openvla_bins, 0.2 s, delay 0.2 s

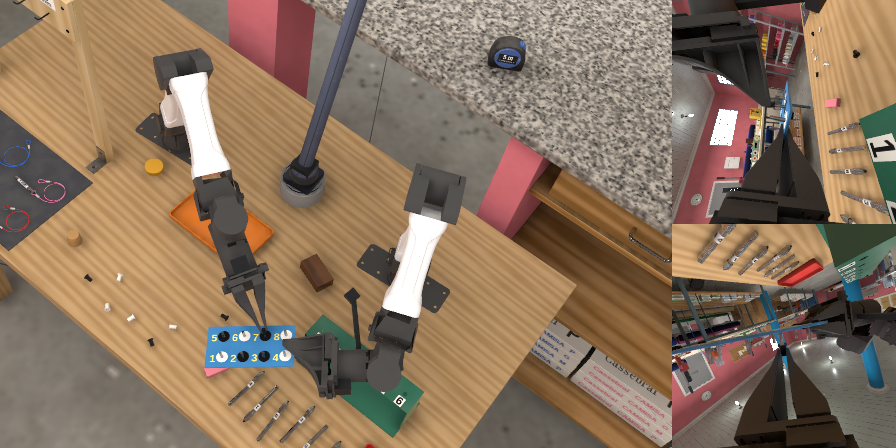R -133 181 1484, 37 91 -19, 93 -35 15, 7. L -85 215 1496, -100 2 6, 6 53 84, 3. Camera 1534, 10 -53 -84

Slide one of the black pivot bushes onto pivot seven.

128 128 129 127 128 128 21 128 128 128 129 128 128 0
